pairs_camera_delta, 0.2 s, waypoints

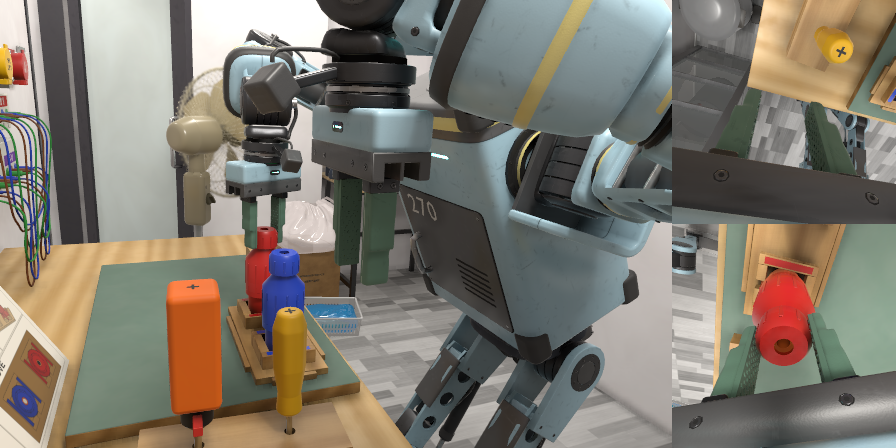R -114 21 763, -5 97 25, -68 15 -72, 41. L 20 29 397, -3 97 25, -41 -24 88, 39. Base. Camera 383, 5 -97 -25

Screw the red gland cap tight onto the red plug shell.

R: position x=+0 y=+1 z=+0 rotation rx=+0.1 ry=-1.5 rz=-0.4 grip=+11 | L: position x=+0 y=+0 z=+0 | base forward=+0 left=+0 turn_left=+0.0
